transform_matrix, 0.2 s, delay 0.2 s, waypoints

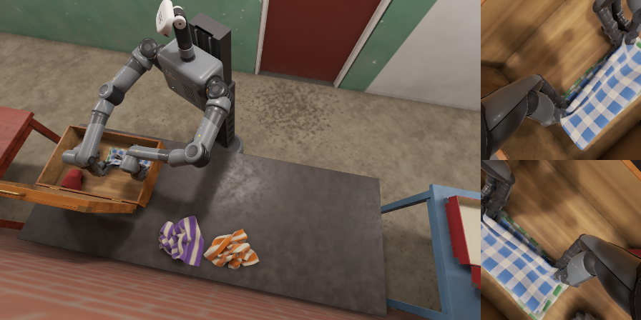R 631 -175 803, -61 -30 -74, 56 49 -66, 0, tips 16 37 124, 24 51 125, 6 54 126, -13 48 121. L 527 -10 804, -61 -31 -73, -72 -18 67, 0, tips 14 -42 123, 24 -53 125, 6 -56 126, -13 -48 121. Base. Camera 578 673 1999, -33 -22 -92, -60 80 3
right matrix: -0.564 0.562 -0.605 0.631 0.816 0.492 -0.303 -0.175 0.128 -0.665 -0.736 0.803; gripper: 0.000; thumb: 0.016 0.037 0.124; index: 0.024 0.051 0.125; middle: 0.006 0.054 0.126; ring: -0.013 0.048 0.121
left matrix: 0.342 -0.716 -0.609 0.527 -0.933 -0.177 -0.315 -0.010 0.117 0.675 -0.728 0.804; gripper: 0.000; thumb: 0.014 -0.042 0.123; index: 0.024 -0.053 0.125; middle: 0.006 -0.056 0.126; ring: -0.013 -0.048 0.121
base: 0.000 0.000 0.000

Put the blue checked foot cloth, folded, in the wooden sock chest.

right matrix: -0.578 0.633 -0.515 0.633 0.809 0.530 -0.255 -0.175 0.112 -0.564 -0.818 0.806; gripper: 0.019; thumb: 0.017 0.028 0.123; index: 0.025 0.067 0.124; middle: 0.006 0.065 0.124; ring: -0.014 0.062 0.121
left matrix: 0.328 -0.794 -0.512 0.531 -0.939 -0.216 -0.267 -0.010 0.101 0.568 -0.816 0.807; gripper: 0.020; thumb: 0.018 -0.027 0.123; index: 0.025 -0.066 0.124; middle: 0.006 -0.066 0.124; ring: -0.014 -0.063 0.121
